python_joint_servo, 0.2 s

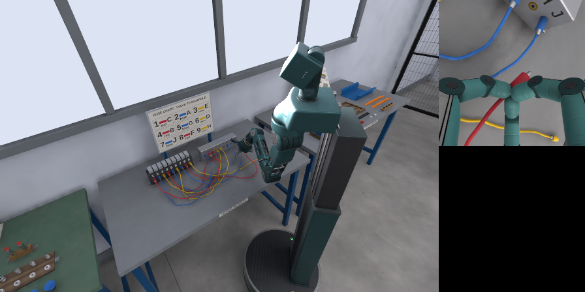R joints 65 13 108 33 -101 64, 325 -407 80, 22 -58 -78, -66 -68 32, 4, tips 0 -10 137, 7 4 133, -10 6 137. Torso joints 717. Base. Camera 143 743 1030, 23 -75 -62, -97 -23 -8
arm.servo_j([1.142, 0.224, 1.890, 0.579, -1.764, 1.113])
arm.gripper.move(0.004)
arm.move_thumb(0.000, -0.010, 0.137)
arm.move_index(0.007, 0.004, 0.133)
arm.move_middle(-0.010, 0.006, 0.137)
torso.move(0.717)
base.move(0.000, 0.000, 0.000)

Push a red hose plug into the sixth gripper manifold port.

arm.servo_j([1.109, 0.268, 1.812, 0.625, -1.788, 1.001])
arm.gripper.move(0.000)
arm.move_thumb(0.000, -0.005, 0.134)
arm.move_index(0.008, 0.004, 0.134)
arm.move_middle(-0.004, 0.002, 0.133)
